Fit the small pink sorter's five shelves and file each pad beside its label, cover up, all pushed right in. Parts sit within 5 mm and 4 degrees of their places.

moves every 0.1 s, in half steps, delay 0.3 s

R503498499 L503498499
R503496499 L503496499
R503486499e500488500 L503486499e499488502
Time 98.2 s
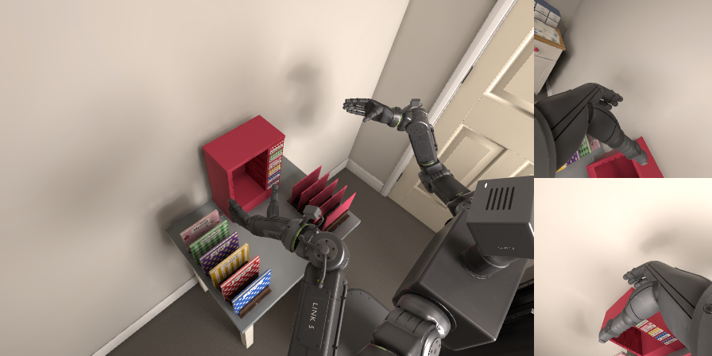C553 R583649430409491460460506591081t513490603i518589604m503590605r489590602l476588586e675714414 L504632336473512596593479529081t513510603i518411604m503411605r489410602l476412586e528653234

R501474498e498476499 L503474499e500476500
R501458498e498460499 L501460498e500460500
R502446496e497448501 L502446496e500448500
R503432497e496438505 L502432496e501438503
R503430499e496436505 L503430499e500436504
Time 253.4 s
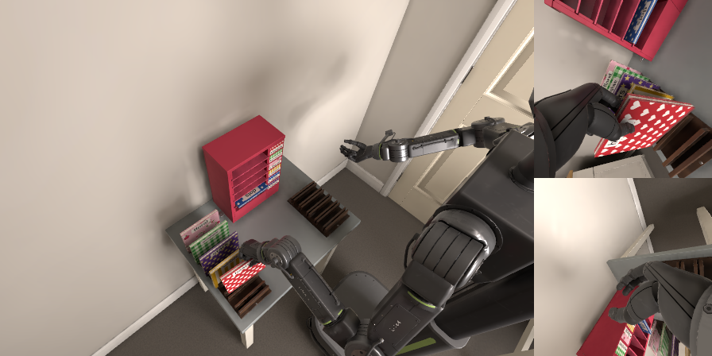C553 R593710451409486539489599511029t513518605i520561606m505560605r492533555l482532550e703668429 L501721334474593476558495419006t513472605i521454606m508453605r492467551l483468546e574695272

L494440472434600503500e353272459
L494448478432600513500e388310493
L496458488434596525500e427372513
L497464497439594538500
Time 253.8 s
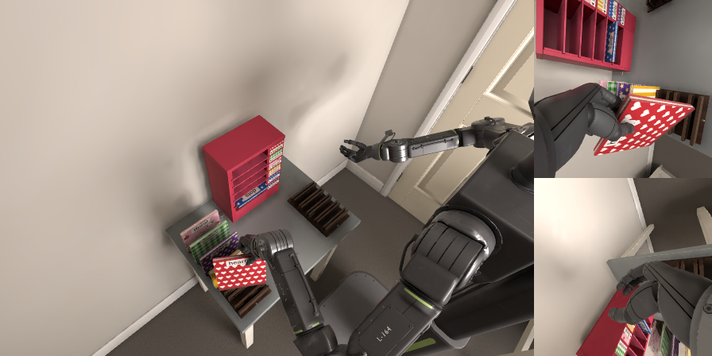C553 R592710451409486539490599511029t513518605i520561606m505560605r492533555l482532550e703668429 L500709330463587466515470406006t513472605i521454606m508453605r492467551l483468546e550671257

L502472510446592551500
L510478524454590565500
L519484538463588580500
L529486551473586591500
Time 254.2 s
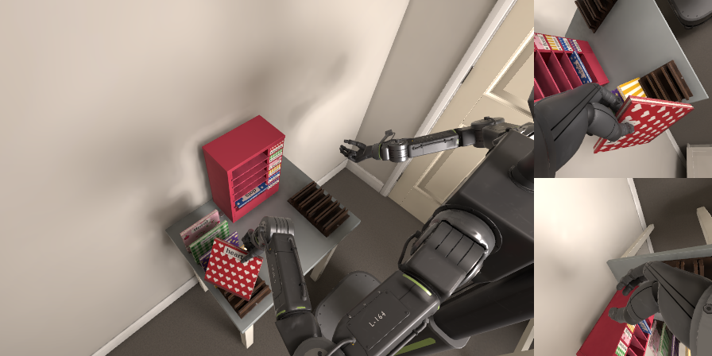C553 R592710451409486539490599511029t513518605i520561606m505560605r492533555l482532550e703668429 L498702329434567466476438425006t512472605i521454605m508453605r492467551l483468546e536647256

L541486562486586596500e524544488
L551484571496588598500e531546483
L560484579505594593500
L565484583508602586500
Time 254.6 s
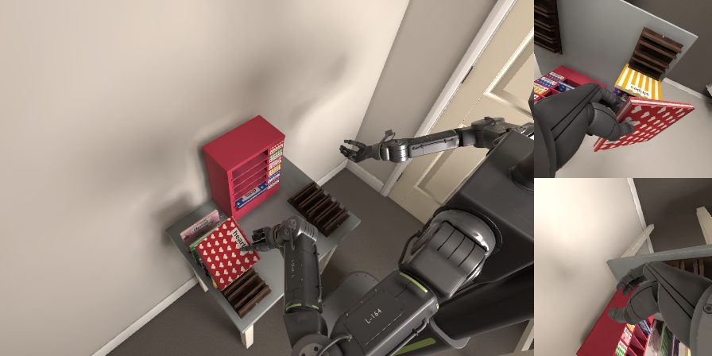C553 R592710451409486539490599511029t513518605i520561606m505560605r492533555l482532550e703668429 L499699336404527495478415452006t512472605i521454605m508453605r492467551l483468546e536649257

L569486589500608569500
L568490593489610554500
L561494592472604536500
L552496589460592524500
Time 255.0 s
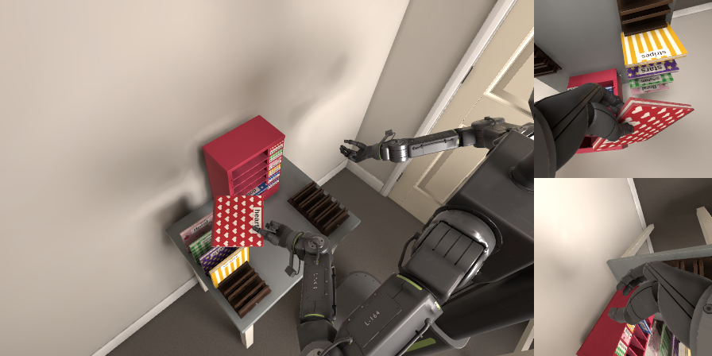C553 R593710451409486539489599511029t513518605i520561606m505560605r492533555l482532550e703668429 L507694350412480543500410457006t512472605i521455605m508453605r492467551l483468546e540654255

L541496580455572514500
L531492567456554508500
L520492545468534504500
L513492525
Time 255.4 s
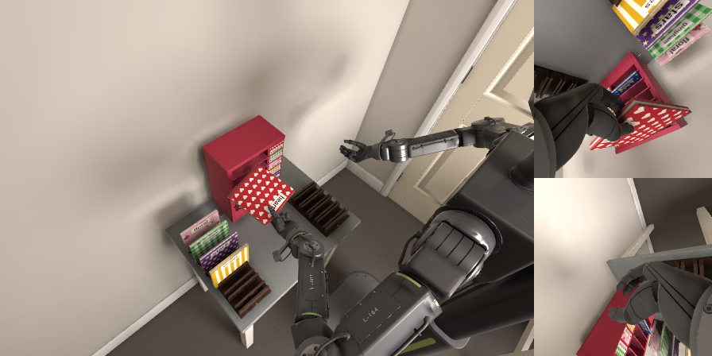C553 R592710451409486539490599511029t513518605i520561606m505560605r492533555l482532550e703668429 L517694366451476584498404472006t511472605i521455605m508453605r492467551l483468546e538651256

L507496509
hold
hold
hold
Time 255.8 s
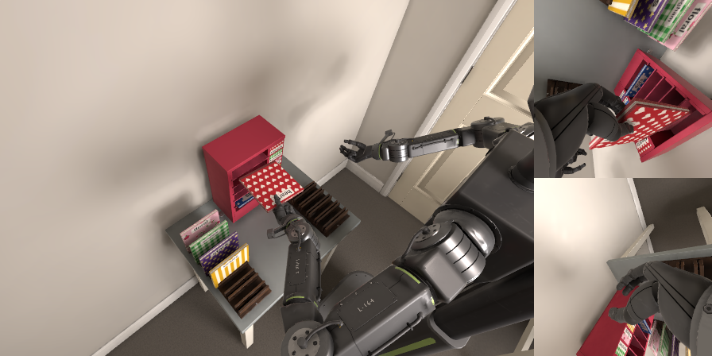C553 R592710451409486539490599511029t513518605i520561606m505560605r492533555l482532550e703668429 L521694373468490594497401489006t511472605i521455605m508453605r492467551l483468546e533647261

L499498502504502495500
L496498505506502492500
L491500511509502489500
L487500516510500487500
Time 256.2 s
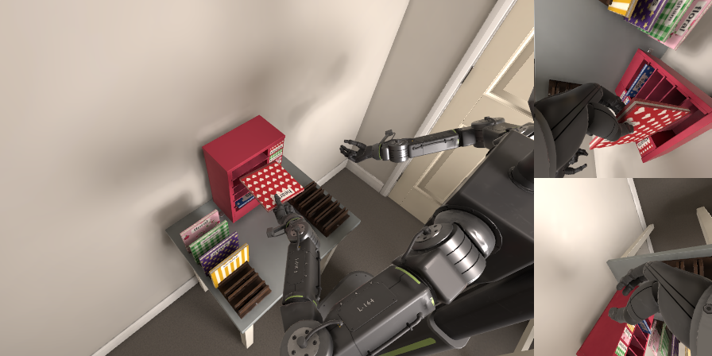C553 R592710451409486539490599511029t513518605i520561606m505560605r492533555l482532550e703668429 L521694374469491595497401489006t511472605i521455605m508453605r492467551l483468546e532647262

L481500525509498489500
L477498529
L474498537503496497500
L470498542501494498500
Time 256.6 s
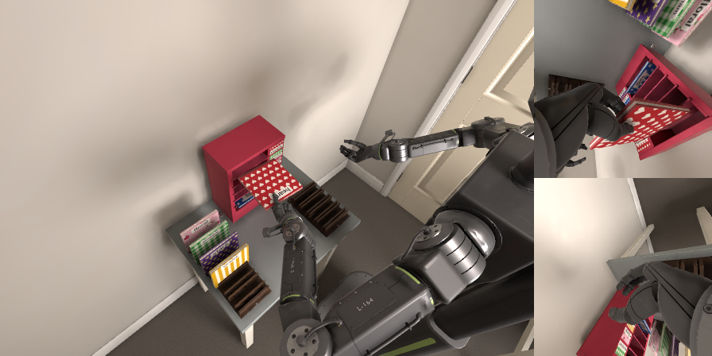C553 R592710451409486539490599511029t513518605i520561606m505560605r492533555l482532550e703668429 L519694375469489594491401486006t511472605i521455605m508453605r492467551l483468546e532648263

L466498551500492500500
L461498558500492500500
L454498563502492501500
L452502564
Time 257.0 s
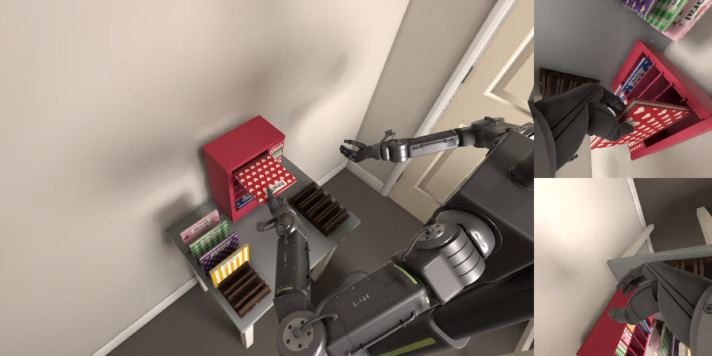C553 R592710451409486539490599511029t513518605i520561606m505560605r492533555l482532550e703668429 L514694381467488594489402484006t511472605i521455605m508453605r492467551l483468546e531651267

L450504564
L452506558
L458508550
L466510540
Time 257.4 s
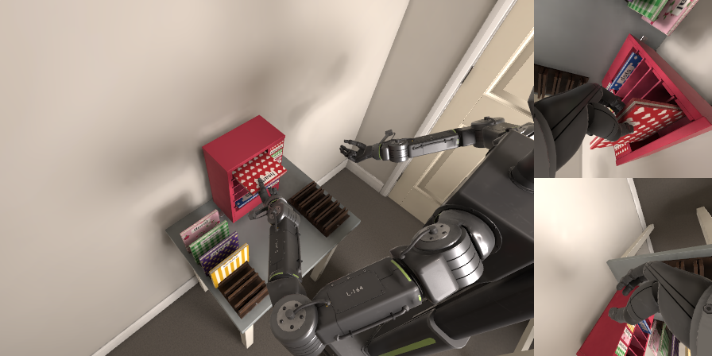C553 R592710451409486539490599511029t513518605i520561606m505560605r492533555l482532550e703668429 L507694391463488592489402483006t511472605i521455605m508453605r492467551l483468546e528655275

L476508527
L484506517
hold
hold
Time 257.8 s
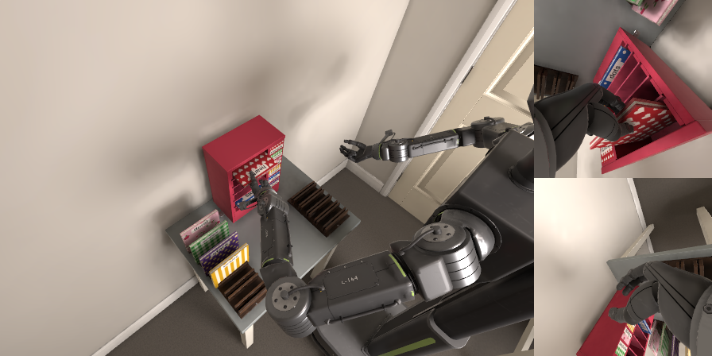C553 R592710451409486539490599511029t513518605i520561606m505560605r492533555l482532550e703668429 L500696399463488592489402483006t511472605i521455605m508453605r492467551l483468546e526656285

hold
hold
hold
hold
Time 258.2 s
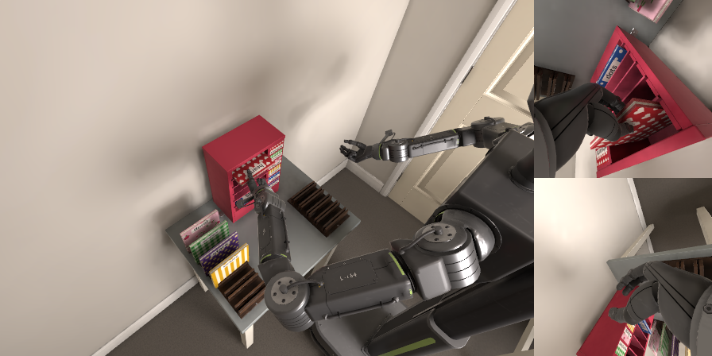C553 R592710451409486539490599511029t513518605i520561606m505560605r492533555l482532550e703668429 L499697401463488592489402483006t511472605i521455605m508453605r492467551l483468546e526656287

hold
L503496499
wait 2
L503498499500500500500t503482494i497509497m498508497l499500500
L500498500t501500500i500501500m500501500l500500501
Lt500501500i500499500m500499500l501500500
Lt500501500i500498500m500498500l501500500
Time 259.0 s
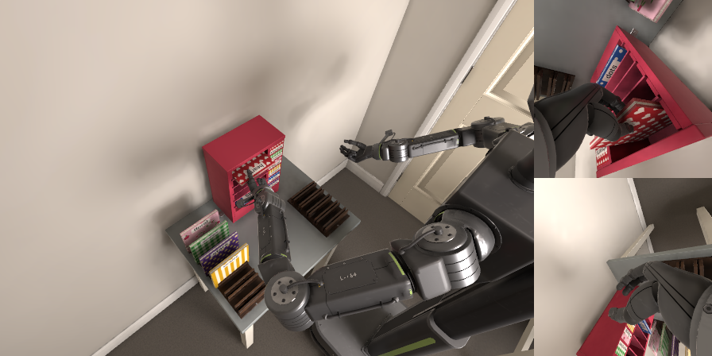C553 R592710451409486539490599511029t513518605i520561606m505560605r492533555l482532550e703668429 L499697401463488592489402483006t511472605i521455605m508453605r492467551l483468546e525656287

Lt500501499i500498499m500498499
L505500498t500502499i500497499m500498499
L511500494499500502500t501506499i500490499m500492499r500500502l500500501
L522502488498500506500t501508500i499487500m499488500l500500502
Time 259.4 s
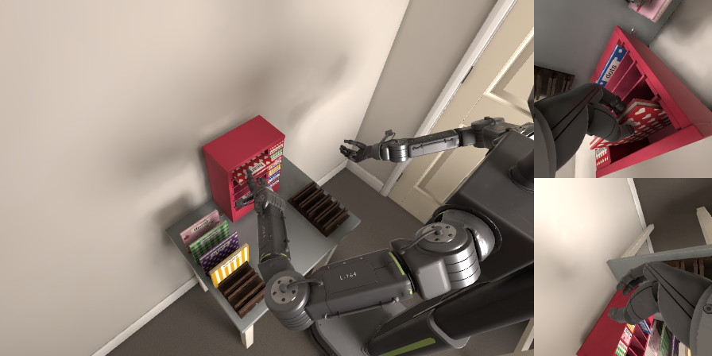C553 R593710451409486539489599511029t513518605i520561606m505560605r492533555l482532550e703668429 L498697401463488592489402483010t511475605i521453606m509451605r492466551l483468546e525656288

L539500479497498514500t501506500i499490500m499491500
L554496475495498522500i499496500m498496501r499500502
L560488475495498528500m498500501l500500501
L558478481495498528500t501500500r500500502
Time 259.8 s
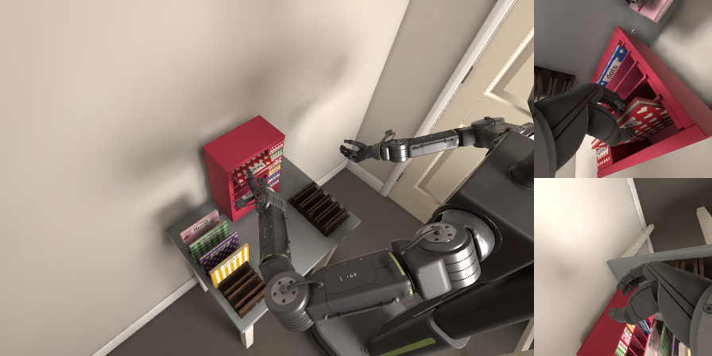C553 R593710451409486539489599511029t513518605i520561606m505560605r492533555l482532550e703668429 L499697400463488592490402484023t512479604i521444605m508443604r492467552l483468547e526657287

L543470490496498524500t500499500m499501500l500500501
L527466498497498518500
L507472509r500500501
L492480520l500499501
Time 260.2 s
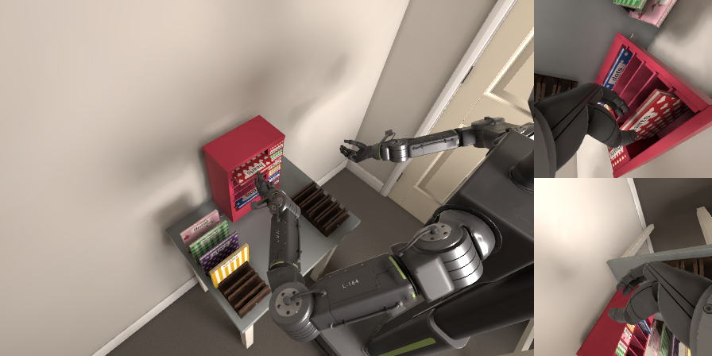C553 R593710451409486539489599511029t513518605i520561606m505560605r492533555l482532550e703668429 L508696397464487592502401487030t512482604i520440605m506439605r492467554l483468548e528661283

L480490528
L474494532
L475496529
L479496524
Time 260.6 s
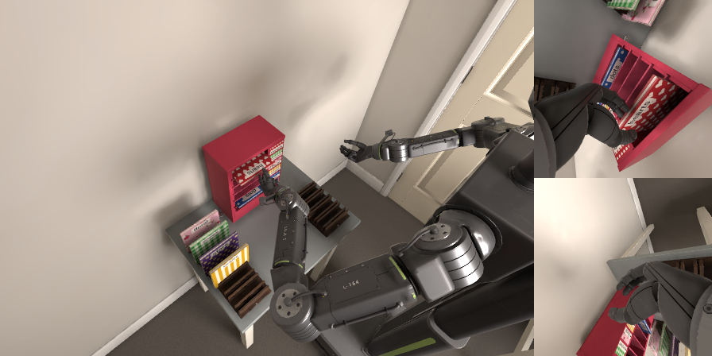C553 R593710451409486539489599511029t513518605i520561606m505560605r492533555l482532550e703668429 L510692398464486592510401488029t512481604i520440605m506440605r492467555l482468549e528661283

L488498514i500500501
L492498508
hold
hold
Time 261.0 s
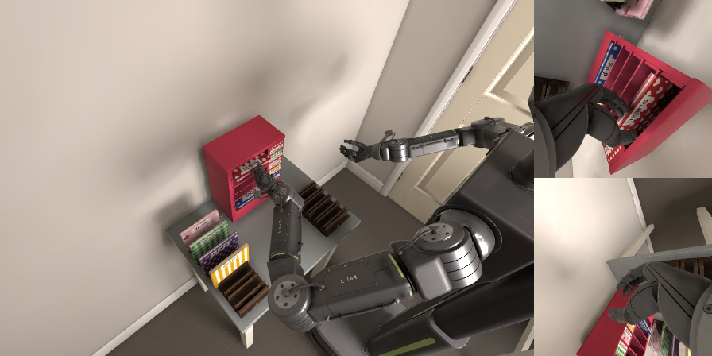C553 R592710451409486539489599511029t513518605i520561606m505560605r492533555l482532550e703668429 L506691403464486592510401488029t512481604i520440605m506440605r492467555l482467550e527661288

hold
L505500493502500501500t500503500i501494500m500497500
L514500482503498499500t500505500i501490500m500495500
L522504468509490493500i502490500
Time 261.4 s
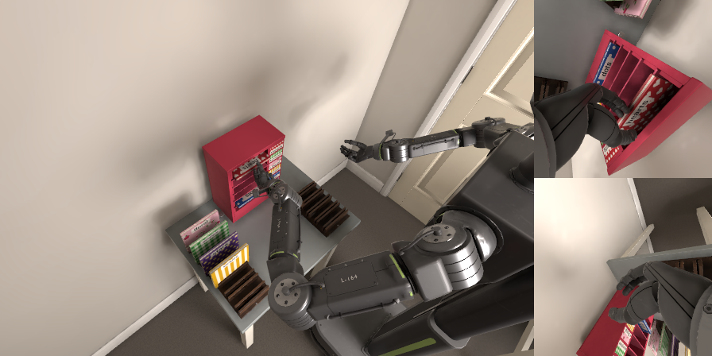C553 R593710451409486539489599511029t513518605i520561606m505560605r492533555l482532550e703668429 L506691403464486592510401489028t512481604i519442605m506440605r492467555l482467550e527661289

L526510452516480483500i500496500
L523518440528464468500i500501500e543554453
L515524433539450458500
L506534429549436444500
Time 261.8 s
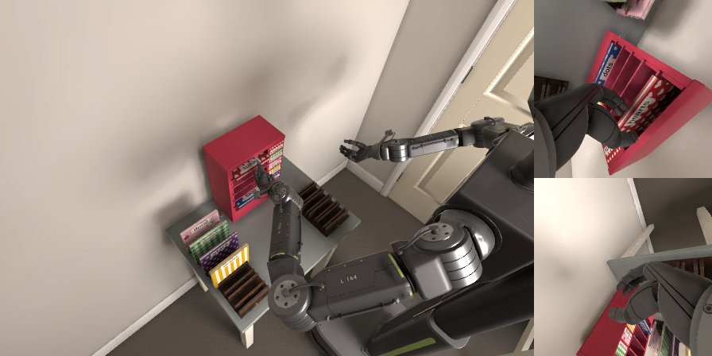C553 R592710451409486539490599511029t513518605i520561606m505560605r492533555l482532550e703668429 L507692402463485592509401488038t512485604i520434605m506436605r492467555l482467550e528661287

L496540425557426435500
L490544420565416427500
L482546417569410422500
L475550414573404418500
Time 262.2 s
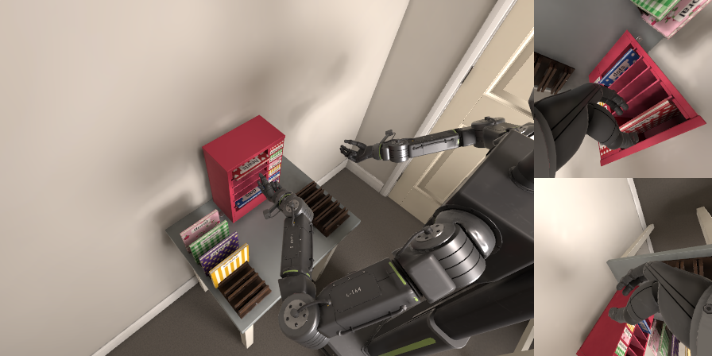C553 R593710451409486539489599511029t513518605i520561606m505560605r492533555l482532550e703668429 L509695392440480578494404471039t512486604i520434605m506435605r492467555l482467550e535670280

L469550412574402416500
L463552411574400414500
L460552414574402414500e600566530
L456550417574402414500
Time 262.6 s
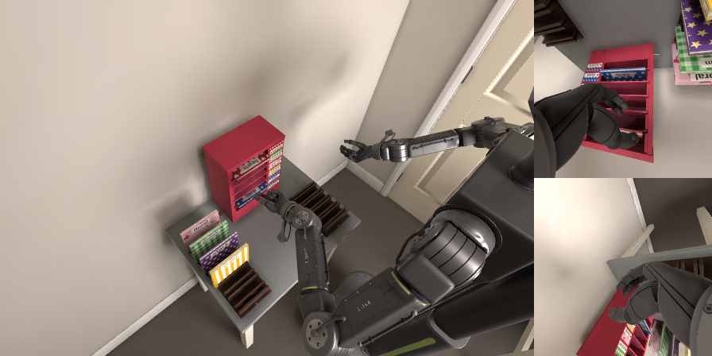C553 R593710451409486539489599511029t513518605i520561606m505560605r492533555l482532550e703668429 L505702379407491536481427434039t512486604i520434605m506435605r492467555l482467550e550684276

L454548418574402416500
L454546423571404417500
L454542427570408421500
L458538435565416425500
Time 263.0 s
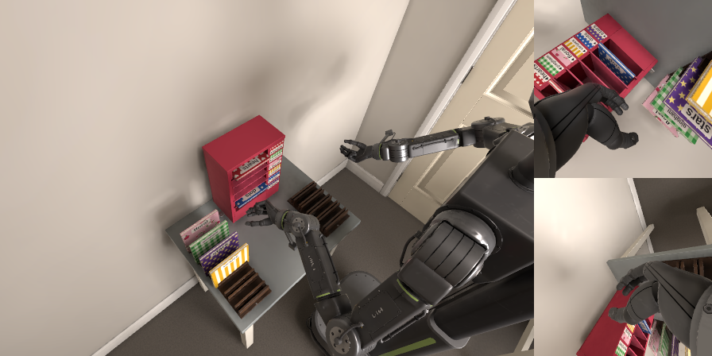C553 R593710451409486539489599511029t513518605i520561606m505560605r492533555l482532550e703669429 L499711364406531489499466406039t512486604i520434605m506435605r492467555l482467550e566695279

L461532443559424431500
L467526454550436443500
L474520463540450456500
L484512476525468471500
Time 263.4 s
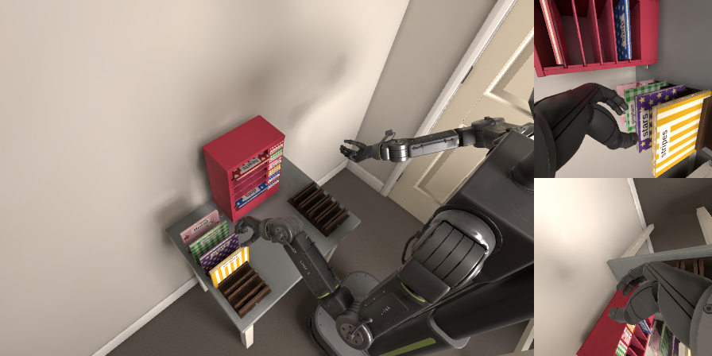C553 R593710451409486539489599511029t513518605i520561606m505560605r492533555l482532550e703668429 L493720351440574470539494408039t512486604i520434605m506435605r492467555l482467550e573699286

hold
hold
hold
hold
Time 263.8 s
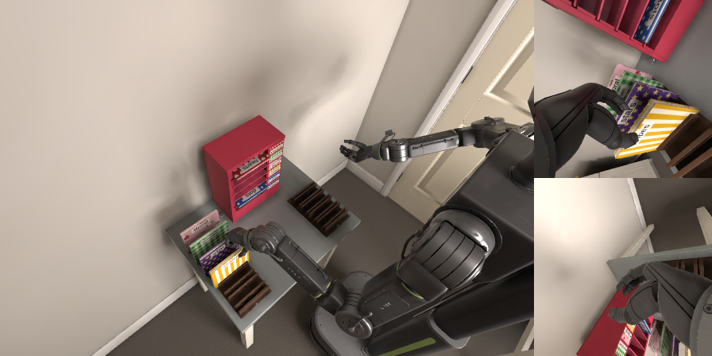C553 R593710451409486539490599511029t513518605i520561606m505560605r492533555l482532550e703668429 L489724345472593476564500423039t512486604i520434605m506435605r492467555l482467550e572700292

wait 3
L501500498
hold
hold
L499512497t500495500i500505500m500505500
L499526497501498503500
L500542496i500505500m500505500
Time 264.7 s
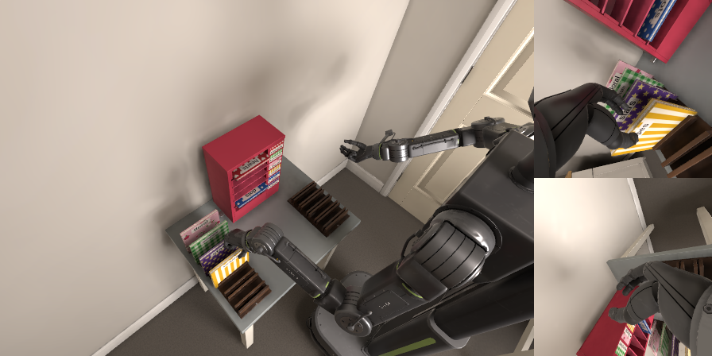C553 R593710451409486539489599511029t513518605i520561606m505560605r492533555l482532550e703669429 L489725344475594477566500425039t512486604i520434605m506435605r492467555l482467550e572700293

L502552496t500496500i500505500m500505500
L501550498t500497500i500505500m500505500
L501542498500500500500t500497500i500505500m500505500
L501528498t500496500i500505500m500505500
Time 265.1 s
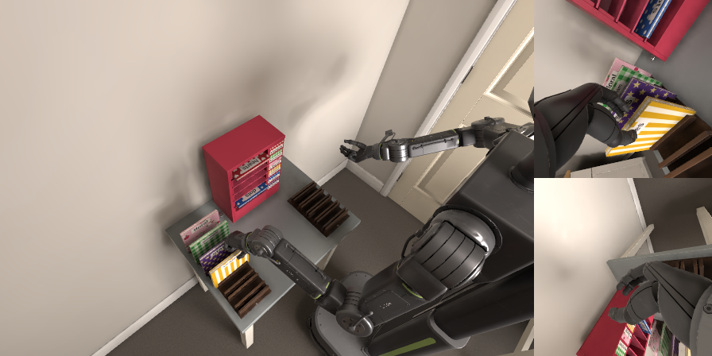C553 R593710451409486539489599511029t513518605i520561606m505560605r492533555l482532550e703669429 L488729344474594478567500425029t512482604i520440605m506440605r492467555l482467550e573701293

Lt500496500i500505500m500505500
Lt500496500i500505500m500505500
Lt500496500i500506500m500505500
L503500499t500496500i500506500m500505500
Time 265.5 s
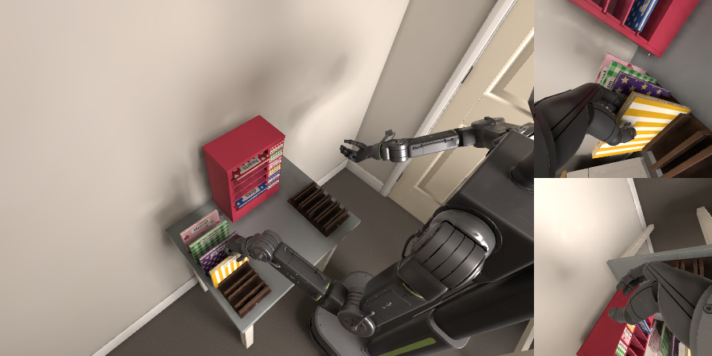C553 R593710451409486539489599511029t513518605i520561606m505560605r492533555l482532550e703668429 L488735344474594477567500425019t513478604i520446605m506446605r492467555l482467550e574701293

Lt500496500i500506500m500506500
Lt500499500m499502500
Lt501487496i498506497m499505497r500499499l500500499
L501500498t503475490i497510495m499510494r500500498l500500498
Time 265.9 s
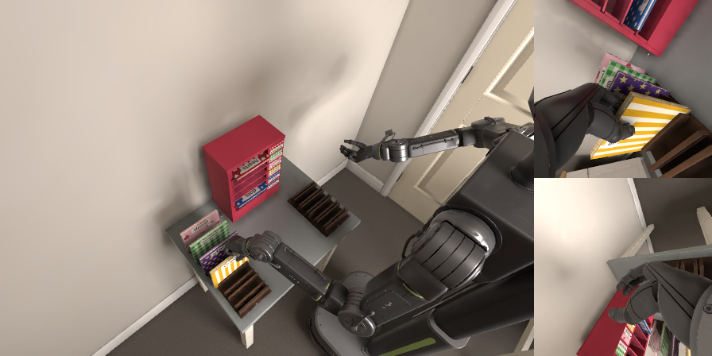C553 R593710451409486539489599511029t513518605i520561606m505560605r492533555l482532550e703668429 L488736344474594477567500425010t513474605i521452606m506452606r492467555l482467550e575701293

Lt505467484i496514493m499514492r500500497
Lt505469485i497515493l501500498
Lt504469485i497516493m499515492r500500498l501500498
Lr500500498
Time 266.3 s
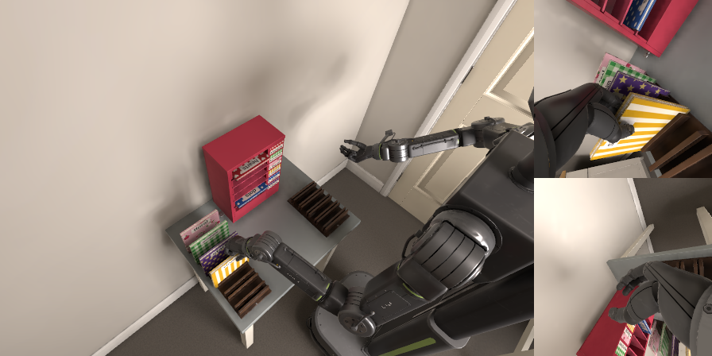C553 R593710451409486539489599511029t513518605i520561606m505560605r492533555l482532550e703669429 L489736344474594477567500425007t512473604i520453605m506453605r492466554l482467549e575701293

Lr500500498l500500498
Lr500500498l501501499
Lm502513492
hold
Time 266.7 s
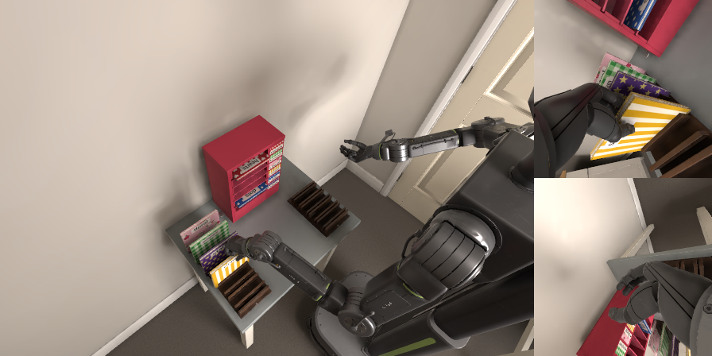C553 R593710451409486539489599511029t513518605i520561606m505560605r492533555l482532550e703669429 L488736344474594477567500426006t513473605i524455605m502455605r492467551l483467546e575701293

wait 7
L502486501
L506470502
L510446506
L516426509500504500500
L523412507496518498500
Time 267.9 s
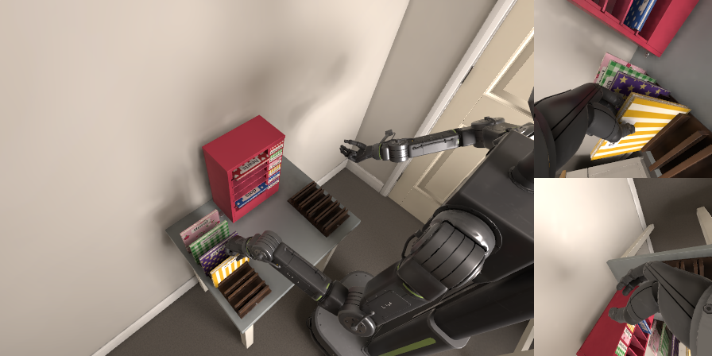C553 R593710451409486539489599511029t513518605i520561606m505560605r492533555l482532550e703669429 L489735344474594477567500426006t513473605i524455605m503455605r492467550l483468546e575701293

L528406501493538497500
L534408492484562496500e437462428
L537412483476582495500e402428386
L545422475463598496500e370386358
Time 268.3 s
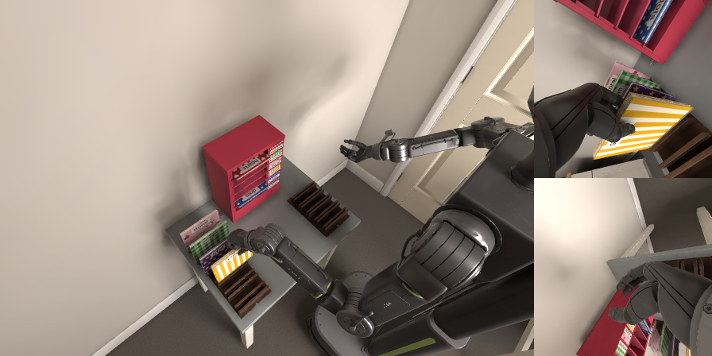C553 R593710451409486539489599511029t513518605i520561606m505560605r492533555l482532550e703669429 L491725345474594478564500423006t513473605i524455605m503454605r492467550l483468546e574701293

L549430470451606497500e353344357
L554444468440608503500e355316380
L555456471435604512500e368304415
L556472474432600524500e392318451
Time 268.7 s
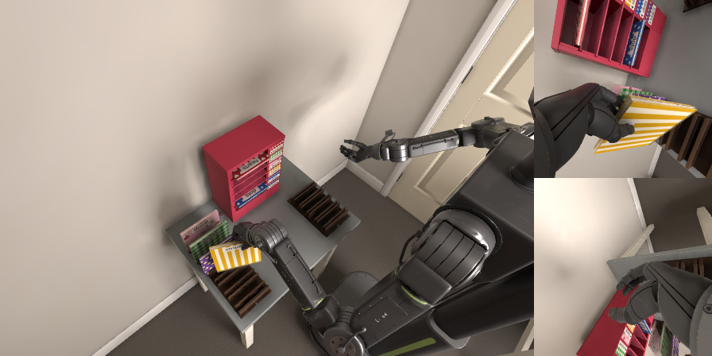C553 R593710451409486539489599511029t513518605i520561606m505560605r492533555l482532550e703668429 L496711344466591478526487404006t512473605i524456605m503454605r492467550l483468546e562692278

L557486476435594538500e419346477
L554502484442592552500e451402493
L553516492451590562500e479456498
L552530506462590571500
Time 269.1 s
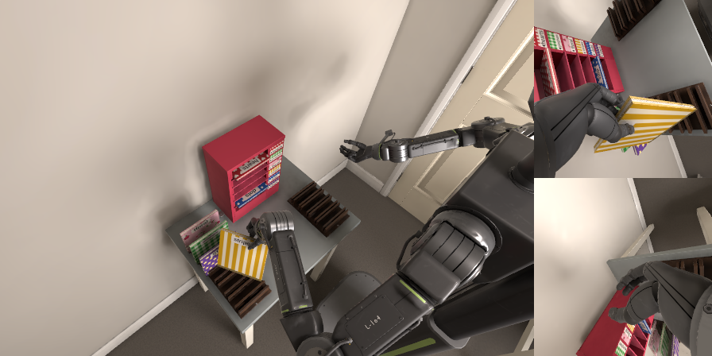C553 R592710451409486539490599511029t513518605i520561606m505560605r492533555l482532550e703668429 L504704340445579473477455414006t512473605i524456605m503454605r492467550l483468546e541665262

L551540519472590577500
L549550533484592580500e532550490
L548554546492596583500
L546556556498600579500
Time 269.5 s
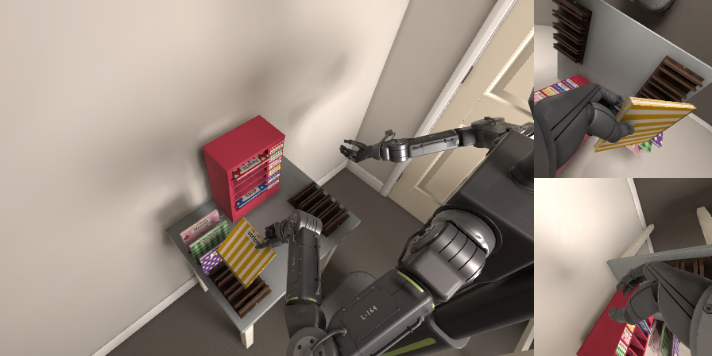C553 R592710451409486539490599511029t513518605i520561606m505560605r492533555l482532550e703668429 L510706340413549491463424446006t512473605i524456605m503454605r492467550l483468546e535654261

L543558563501604576500
L536558571501606565500
L527558576499606556500
L517556580495600543500
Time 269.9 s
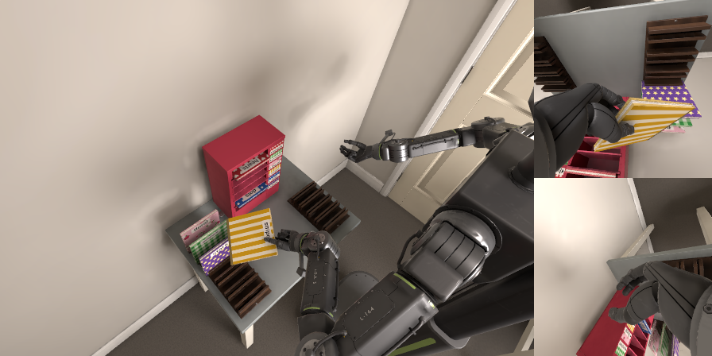C553 R593710451409486539489599511029t513518605i520561606m505560605r492533555l482532550e703668429 L516713349407510536477409466006t512473605i524456605m503453605r492467550l483468546e540661259

L506552580491590531500
L498542573487574521500
L494532562488556512500
L493518543491536507500
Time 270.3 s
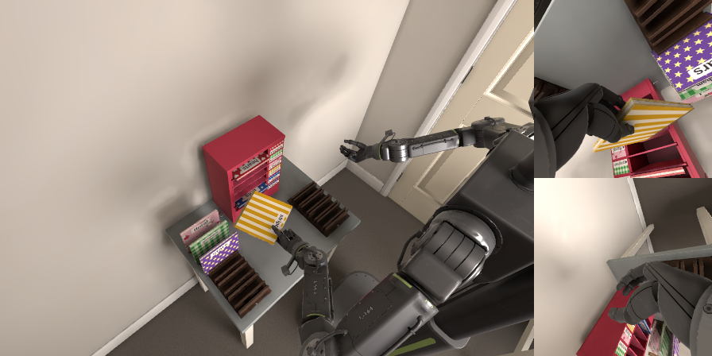C553 R593710451409486539490599511029t513518605i520561606m505560605r492533555l482532550e703668429 L521721363440486579490404476006t512473605i524456605m503453605r492467550l483468546e543665260

hold
hold
hold
hold
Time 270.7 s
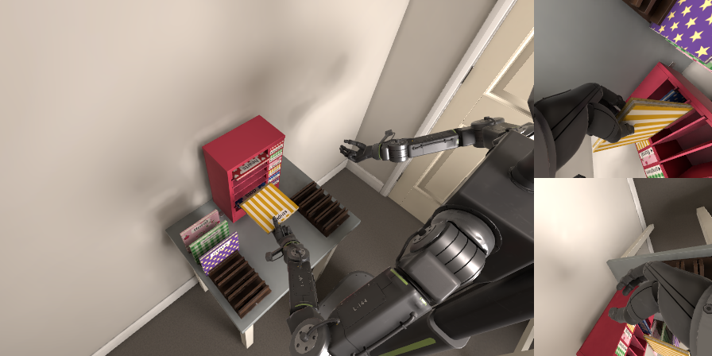C553 R592710451409486539490599511029t513518605i520561606m505560605r492533555l482532550e703668429 L521726373467488594491402485006t512473605i524456605m503453605r492467550l483468546e539667267

hold
L497500501501502503500
L495500507501506503500
L490502513502508505500
L485500520
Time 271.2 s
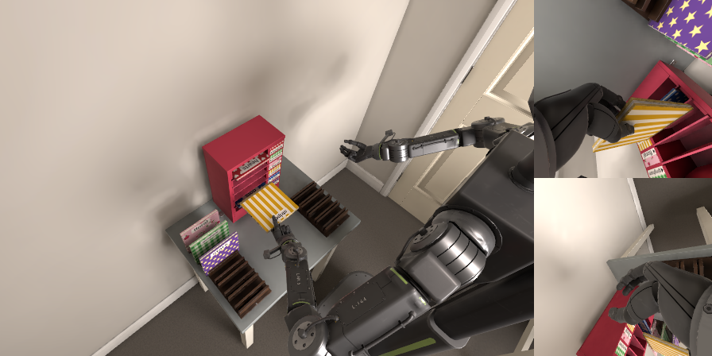C553 R593710451409486539490599511029t513518605i520561606m505560605r492533555l482532550e703668429 L521727373469489594491401486006t512473605i524456605m503453605r492467550l483468546e538667268

L479500526
L474500531
L470500535502498501500
L468498541502496501500
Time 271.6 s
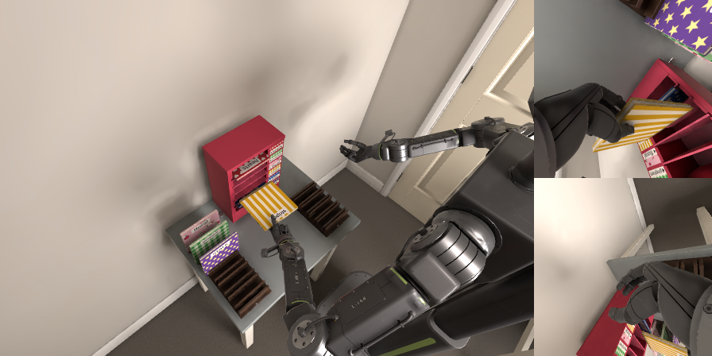C553 R592710451409486539490599511029t513518605i520561606m505560605r492533555l482532550e703668429 L520727375472488595492401485006t512473605i524456605m503453605r492467550l483468546e538668269

L465496548500494500500
L462496556499492502500
L457498562
L452500564500494500500
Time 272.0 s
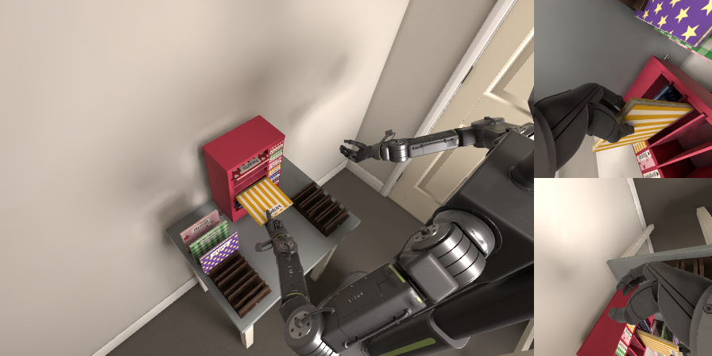C553 R592710451409486539490599511029t513518605i520561606m505560605r492533555l482532550e703668429 L515727380472487595493401485006t512473605i524456605m503453605r492467550l483468546e537669274

L450504564
L452506558
L458508550
L466510540
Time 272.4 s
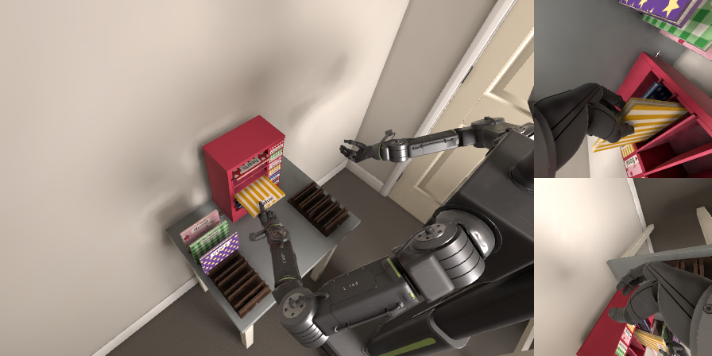C553 R592710451409486539490599511029t513518605i520561606m505560605r492533555l482532550e703668429 L508728389469488594494401485006t512473605i524456605m503453605r492467550l483468546e533669284

L476508527
L484506517
hold
hold
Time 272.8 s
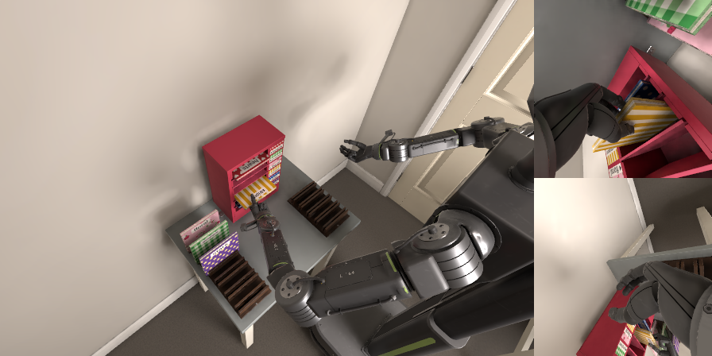C553 R592710451409486539490599511029t513518605i520561606m505560605r492533555l482532550e703668429 L501729398468488594493401485006t512473605i524456605m503453605r492467550l483468546e532671294

hold
hold
L500498500t503475490i494510495m501511494l499500500
Lt501491498i498504499m500504499l499500500
